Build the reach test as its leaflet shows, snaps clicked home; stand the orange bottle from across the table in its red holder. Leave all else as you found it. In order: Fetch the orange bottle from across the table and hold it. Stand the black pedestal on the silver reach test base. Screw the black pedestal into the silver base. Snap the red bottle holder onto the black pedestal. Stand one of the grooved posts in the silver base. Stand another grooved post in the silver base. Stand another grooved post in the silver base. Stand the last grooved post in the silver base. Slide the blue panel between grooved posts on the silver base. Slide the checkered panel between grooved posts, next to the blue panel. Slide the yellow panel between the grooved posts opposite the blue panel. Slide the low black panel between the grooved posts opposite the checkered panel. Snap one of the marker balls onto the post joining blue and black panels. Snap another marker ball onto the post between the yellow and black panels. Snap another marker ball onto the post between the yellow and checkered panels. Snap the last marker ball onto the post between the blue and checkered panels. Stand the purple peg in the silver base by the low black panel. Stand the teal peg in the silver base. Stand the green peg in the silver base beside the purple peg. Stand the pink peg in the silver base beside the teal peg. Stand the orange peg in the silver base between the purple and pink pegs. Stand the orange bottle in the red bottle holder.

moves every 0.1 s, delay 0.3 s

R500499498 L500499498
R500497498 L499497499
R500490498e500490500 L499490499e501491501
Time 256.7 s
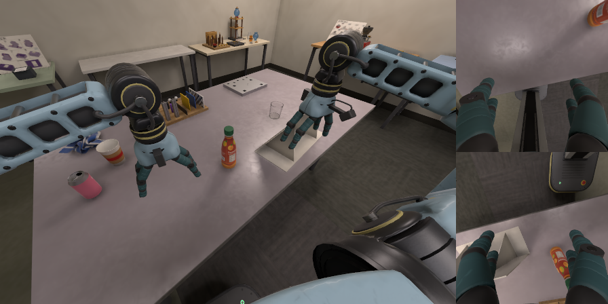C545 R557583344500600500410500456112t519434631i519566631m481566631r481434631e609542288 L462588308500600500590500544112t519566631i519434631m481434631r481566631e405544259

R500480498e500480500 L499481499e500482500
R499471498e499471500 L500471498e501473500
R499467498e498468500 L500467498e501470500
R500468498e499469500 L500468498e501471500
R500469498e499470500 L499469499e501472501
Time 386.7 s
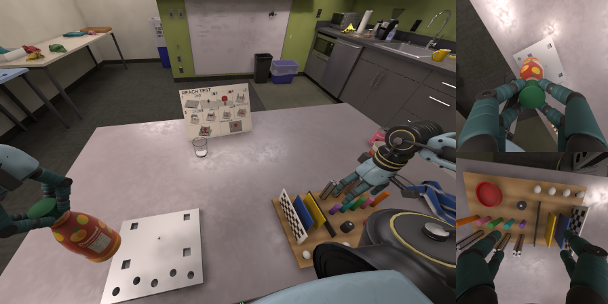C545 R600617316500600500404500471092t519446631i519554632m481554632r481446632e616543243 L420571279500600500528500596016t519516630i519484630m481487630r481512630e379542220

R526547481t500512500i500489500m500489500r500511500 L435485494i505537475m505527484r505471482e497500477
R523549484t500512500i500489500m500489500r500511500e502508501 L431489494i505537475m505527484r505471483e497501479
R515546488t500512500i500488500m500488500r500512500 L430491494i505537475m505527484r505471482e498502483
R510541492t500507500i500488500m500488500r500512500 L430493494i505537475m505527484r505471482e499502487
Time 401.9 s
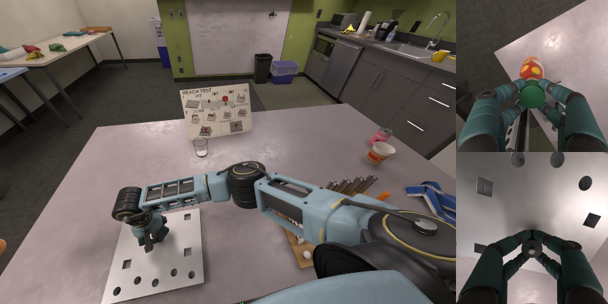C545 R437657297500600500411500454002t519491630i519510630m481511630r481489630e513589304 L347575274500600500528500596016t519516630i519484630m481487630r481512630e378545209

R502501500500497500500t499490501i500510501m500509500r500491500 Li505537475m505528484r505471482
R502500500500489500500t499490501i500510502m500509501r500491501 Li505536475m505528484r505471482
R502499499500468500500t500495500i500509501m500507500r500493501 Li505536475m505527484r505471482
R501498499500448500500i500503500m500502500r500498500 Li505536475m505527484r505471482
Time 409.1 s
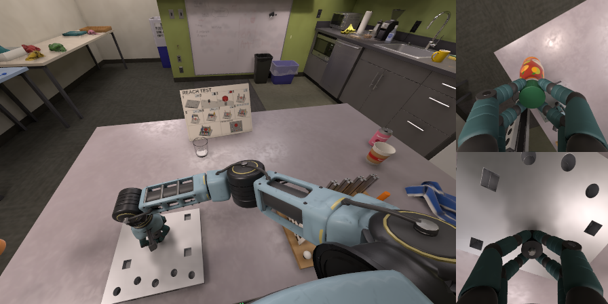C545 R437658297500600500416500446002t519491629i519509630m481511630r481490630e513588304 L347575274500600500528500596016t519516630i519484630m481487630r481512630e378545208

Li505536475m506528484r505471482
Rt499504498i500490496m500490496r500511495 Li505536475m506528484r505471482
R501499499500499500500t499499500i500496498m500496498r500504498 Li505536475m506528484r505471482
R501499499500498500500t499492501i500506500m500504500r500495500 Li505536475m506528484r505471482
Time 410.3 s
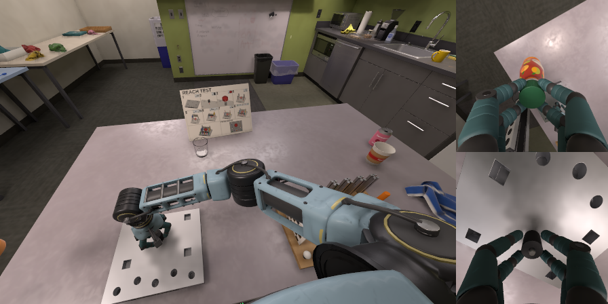C545 R437658297500600500442500419026t519479631i519521631m481521631r481479631e513587305 L347575274500600500528500596016t519516630i519484630m481487630r481512630e378545208

R502499499500424500500 Li505536475m506528484r505471482
R502499499500424500500 Li505536475m506528484r505471482
R502499499500424500500 Li505536475m506528484r505471482
R502499499501424500500 Li505536475m506528484r505471482
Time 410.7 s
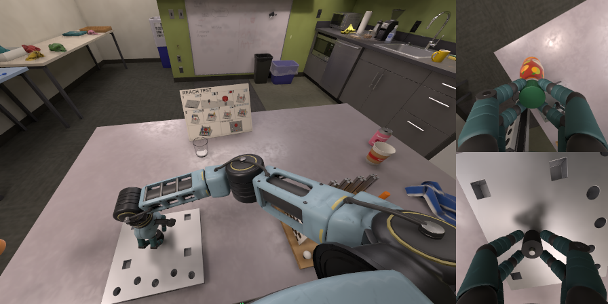C545 R437658297500600500508500400024t519480631i519520631m481520631r481479631e512585306 L347575274500600500528500596016t519516630i519484630m481487630r481512630e378545208

R502499500501424500500 Li505536475m506528484r505471482
R501498500500424500500 Li505536475m506528484r505471482
R502499499500424500500 Li505536475m506528484r505471482
R502499499500424500500 Li505536475m506528484r505471482
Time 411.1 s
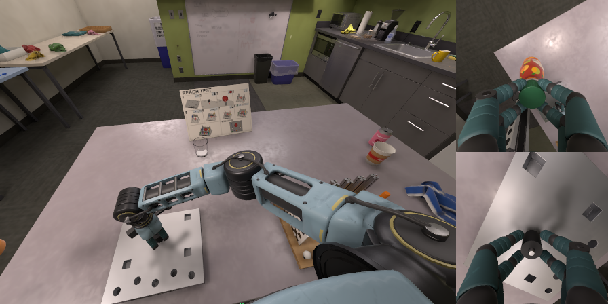C545 R437658297500600500583500445024t519480631i519520631m481520631r481479631e511582306 L347575274500600500528500596016t519516630i519484630m481487630r481512630e378545208

R502499499500424500500 Li505536475m506528484r505471482
R502499500500424500500 Li505536475m506528484r505471482
R501499499500424501500 Li505536475m506528484r505471482
R501499499500423501500 Li505536475m506528484r505471482
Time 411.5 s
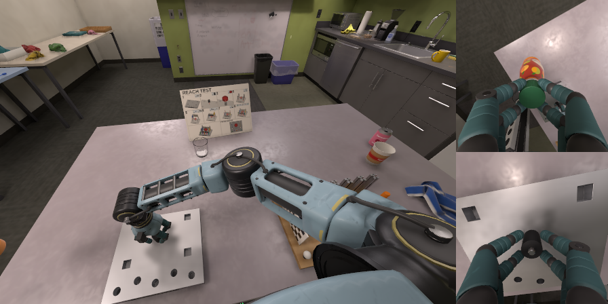C545 R437658297500600500599500512024t519480631i519520631m481520631r481479631e511581307 L347575274500600500528500596016t519516630i519484630m481487630r481512630e378545208

R502499499500423501500 Li505536475m506528484r505471482
R502499500500424500500 Li505536475m506528484r505471482
R502499500500424500500 Li505536475m506528484r505471482
R502499500500424500500 Li505536475m506528484r505471482
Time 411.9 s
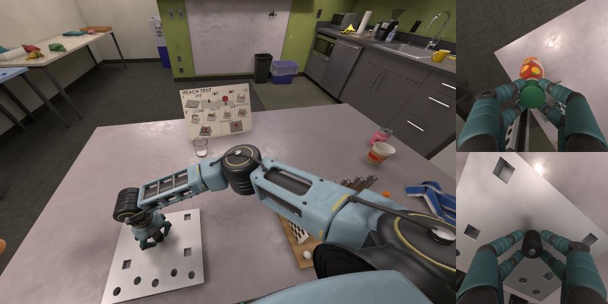C545 R437658297500600500559500580024t519480631i519520631m481520631r481479631e510579307 L347575274500600500528500596016t519516630i519484630m481487630r481512630e378545208

R501499500500424500500 Li505536475m506528484r505471482
R501499499500424500500 Li505536475m506528484r505471482
R502499499500424500500 Li505536475m506528484r505471482
R502499499500424500500 Li505536475m506528484r505471482
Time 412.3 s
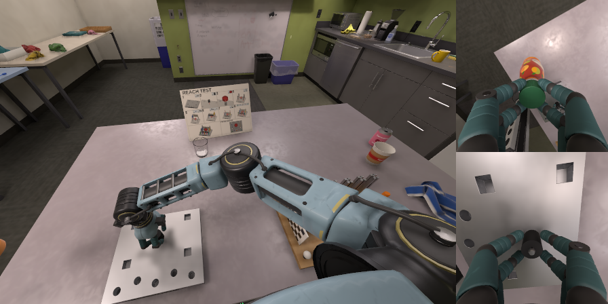C545 R437658297500600500473500596024t519480631i519520631m481520631r481479631e510577307 L347575274500600500528500596016t519516630i519484630m481487630r481512630e378545208

R502499499500424500500 Li505536475m506528484r505471482
R502499500500432500500 Li505536475m506528484r505471482
R502499500500453500500 Li505536475m506528484r505471482
R502499500500474500500 Li505536475m506528484r505471482
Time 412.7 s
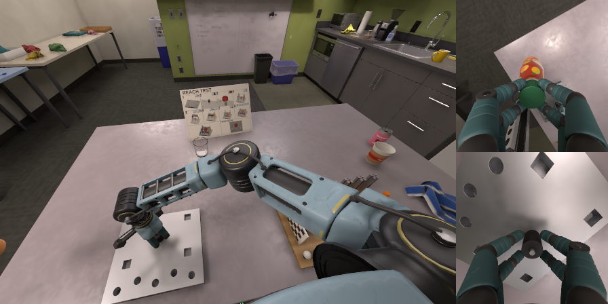C545 R437658297500600500412500547024t519480631i519520631m481520631r481479631e509576307 L347575274500600500528500596016t519516630i519484630m481487630r481512630e378545208

Li505536475m506528484r505471482
Li505536475m506528484r505471482
Li505536475m506528484r505471482
Li505536475m506528484r505471482
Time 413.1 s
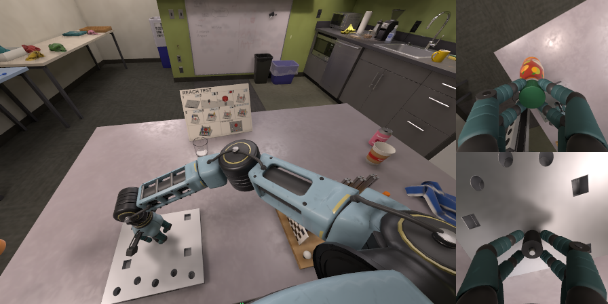C545 R437658297500600500400500508024t519480631i519520631m481520631r481479631e509576307 L347575274500600500528500596016t519516630i519484630m481487630r481512630e378545208

Rt500506500i500495500m500491500r500505500 Li505536475m506528484r505471482
R501499499500502501500 Li505536475m506528484r505471482
R501499499500511501500t500506500i500495500m500496500r500505500 Li505536475m506528484r505471482
R502499499500532500500t500505500i500495500m500496500r500505500 Li505536475m506528484r505471482
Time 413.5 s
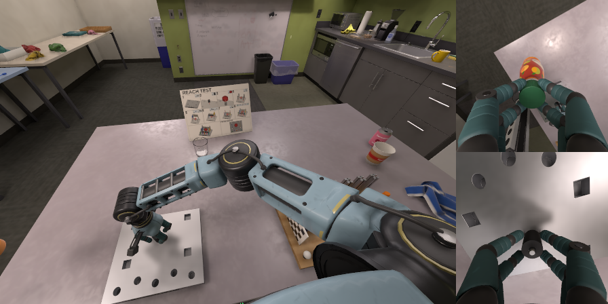C545 R437658297500600500400500507024t519480631i519520631m481520631r481479631e509576307 L347575274500600500528500596016t519516630i519484630m481487630r481512630e378545208

R502499499500552500500i500495500m500501500r500505500 Li505536475m506528484r505471482
R502499500500567500500t500504498i500496498m500495498r500504498 Li505536475m506528484r505471482
R502499500500573500500t500508496i500490495m500487494r500510495 Li505536475m506528484r505471482
R502499500500575500500t500511494i500485492m500480491r500515492 Li505536475m506528484r505471482
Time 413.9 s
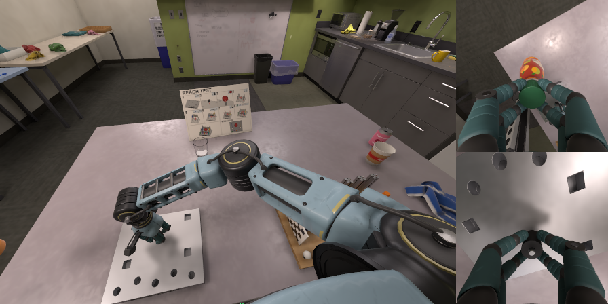C545 R437658297500600500405500532009t519488632i519513631m481514631r481486631e509576307 L347575274500600500528500596016t519516630i519484630m481487630r481512630e378545208

R502499500500576500500t500511495i500485493r500516493 Li505536475m506528484r506471482
R502498499500576501500r500515493 Li505536475m506528484r506471482
R502498499500576501500t499509496 Li505536475m506528484r506471482
R502498499500576500500 Li505536475m506528484r506471482
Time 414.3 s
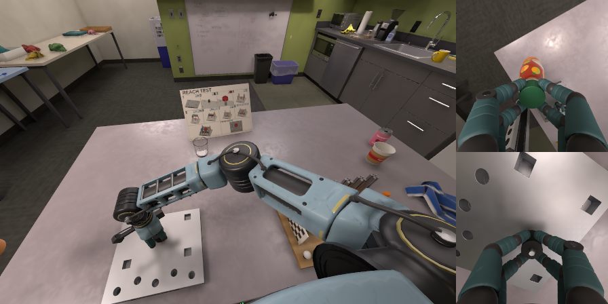C545 R437658297500600500455501589003t519491629i519510629m481510630r481489629e510577307 L347575274500600500528500596016t519516630i519484630m481487630r481512630e378545208

R502498499500576500500 Li505536475m506528484r506471482
R502498499500577500500 Li505536475m506528484r506471482
R502498499501577500500e501509497 Li505536475m506528484r506471482
R502498499501577500500 Li505536475m506528484r506471482
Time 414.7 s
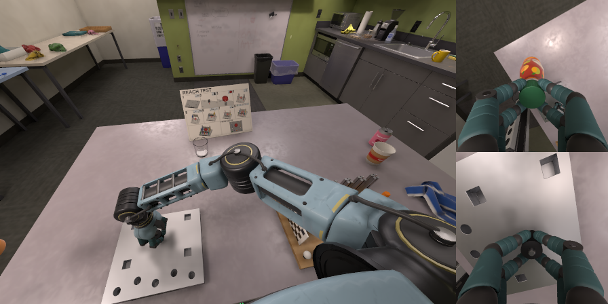C545 R437658297500600499524501597002t520491629i519510629m481510630r481489629e510578307 L347575274500600500528500596016t519516630i519484630m481487630r481512630e378545208

R502498499500576500500 Li505536475m506528484r506471482
R502498499500576501500 Li505536475m506528484r506471482
R501498499500576501500t499509496i500486493m500484492r500515493 Li505536475m506528484r506471482
R501498499500576500500 Li505536475m506528484r506471482
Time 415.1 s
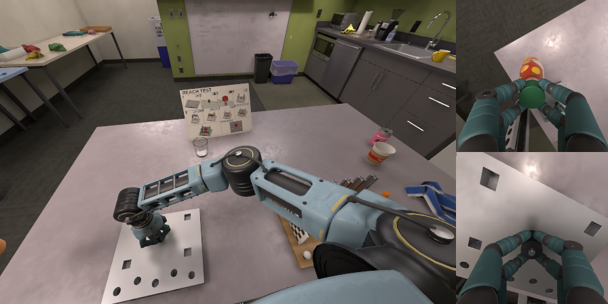C545 R437658297500600500587500550002t519491629i519510629m481510630r481489629e510580307 L347575274500600500528500596016t519516630i519484630m481487630r481512630e378545208

R501498499500577500500 Li505536475m506528484r506471482
R501498499500577500500 Li505536476m506528484r506471483
R502498499500577500500 Li505536476m506528484r506471483
R502498500500576500500 Li505536475m506528484r506471482
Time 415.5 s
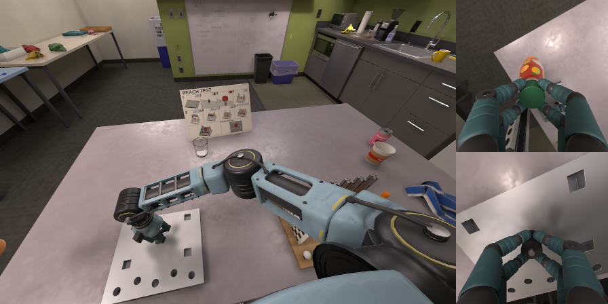C545 R437658297500600500596500472002t519491629i519510629m481510630r481489629e511582306 L347575274500600500528500596016t519516630i519484630m481487630r481512630e378545208

R502498500500576500500 Li505536475m506528484r506471482
R502498500500576500500 Li505536475m506528484r506471482
R502498500500576500500 Li505536476m506528484r506471483
R502498499500577500500 Li505536476m506528484r506471483
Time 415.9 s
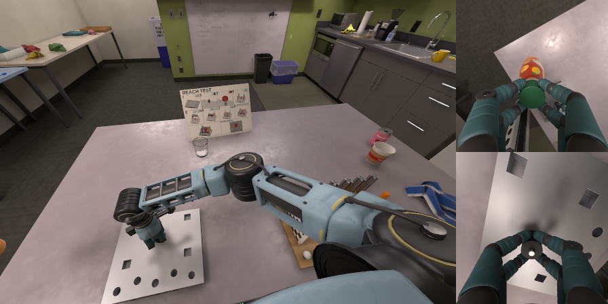C545 R437658297500600500536500407002t519491629i519510629m481510630r481489629e512585306 L347575274500600500528500596016t519516630i519484630m481487630r481512630e378545208

R502498500500577500500 Li505536475m506528484r506471482
R502498499500577500500 Li505536475m506528484r506471482
R502498499500568500500 Li505536475m506528484r506471482
R502498500500547500500 Li505536476m506528484r506471483
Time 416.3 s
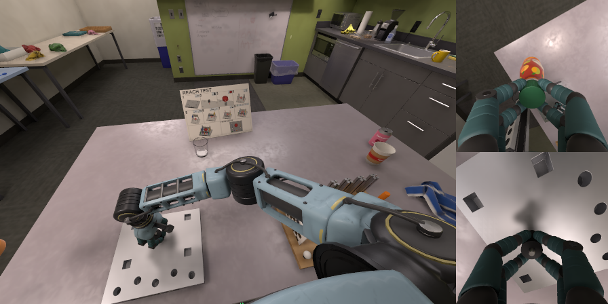C545 R437658297500600500457500410002t519491629i519510629m481510630r481489629e513587305 L347575274500600500528500596016t519516630i519484630m481487630r481512630e378545208

Li505536476m506528484r506471483
Li505536475m506528484r506471482
Li505536475m506528484r506471482
Li505536476m506528484r506471483
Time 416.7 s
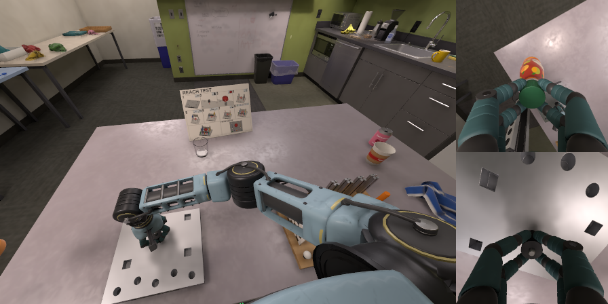C545 R437658297500600500416500446002t519491629i519510629m481510630r481489629e513589304 L347575274500600500528500596016t519516630i519484630m481487630r481512630e378545208

Li505536476m506528484r506471483
Ri500487494m500485493r500514494 Li505536475m506528484r506471482
R502498499500499501500t499502499i500494498m500493497r500507498 Li505536475m506528484r506471482
Rt499493501i500505501m500504500r500496501 Li505536476m506528484r506471483
